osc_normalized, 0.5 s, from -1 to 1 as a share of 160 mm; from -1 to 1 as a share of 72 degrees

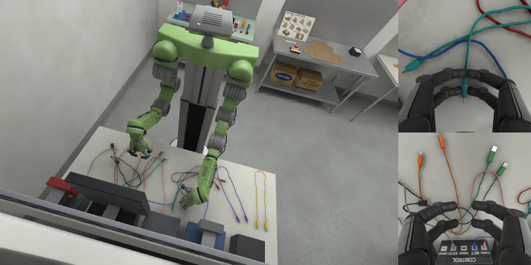R 442 -229 130, 5 0 -100, 0 100 0, 22, tips 18 -19 131, 18 19 131, -18 19 130, -18 -19 131. L 580 104 3, -12 -23 -97, -88 48 0, 0, tips 18 8 130, 18 -5 130, -18 -12 130, -18 12 130. Base. Camera 893 94 1124, -59 -2 -81, -23 96 14

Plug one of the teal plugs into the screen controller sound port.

[0.000, 0.000, 0.000, 0.000, 0.000, 0.000, 0.64, 0.000, 0.000, 0.000, 0.000, 0.000, 0.000, 0.000, 0.000, 0.000, 0.000, 0.000, 0.000, 0.004, 0.003, -0.003, 0.000, 0.000, 0.000, 0.77, 0.000, 0.074, 0.006, 0.000, -0.100, 0.012, 0.000, -0.058, 0.010, 0.000, 0.052, 0.010, 0.000, 0.000, 0.000]
